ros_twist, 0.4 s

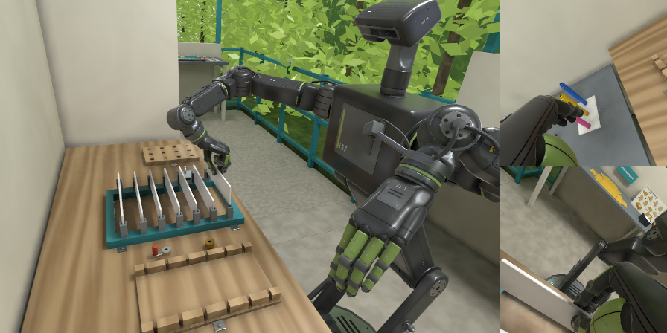R 386 -290 957, -5 5 -100, -100 1 5, 0, tips 15 38 124, 24 53 126, 7 54 125, -10 39 57, -22 41 51. L 349 339 1106, 0 0 -100, -97 -25 0, 96, tips 15 12 123, 21 -106 124, 4 -106 125, -13 -107 122, -28 -104 102. Base. Camera 666 615 1434, -36 -83 -43, -93 37 7

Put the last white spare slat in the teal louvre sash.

right_twist: {linear: {x: -0.001, y: -0.012, z: -0.011}, angular: {x: 0.00, y: 0.00, z: 0.00}}
right_gripper: {position: 0.000}
right_thumb: {thumb_x: 0.000, thumb_y: 0.000, thumb_z: 0.000}
right_index: {index_x: 0.000, index_y: 0.000, index_z: 0.000}
right_middle: {middle_x: 0.000, middle_y: 0.000, middle_z: 0.000}
right_ring: {ring_x: 0.000, ring_y: 0.000, ring_z: 0.000}
right_little: {little_x: 0.000, little_y: 0.000, little_z: 0.000}
left_twist: {linear: {x: 0.000, y: 0.000, z: 0.000}, angular: {x: 0.00, y: 0.00, z: 0.00}}
left_gripper: {position: 0.096}
left_thumb: {thumb_x: 0.000, thumb_y: 0.000, thumb_z: 0.000}
left_index: {index_x: 0.000, index_y: 0.000, index_z: 0.000}
left_middle: {middle_x: 0.000, middle_y: 0.000, middle_z: 0.000}
left_ring: {ring_x: 0.000, ring_y: 0.000, ring_z: 0.000}
left_little: {little_x: 0.000, little_y: 0.000, little_z: 0.000}
cmd_vel: {linear: {x: 0.000, y: 0.000}, angular: {z: 0.000}}
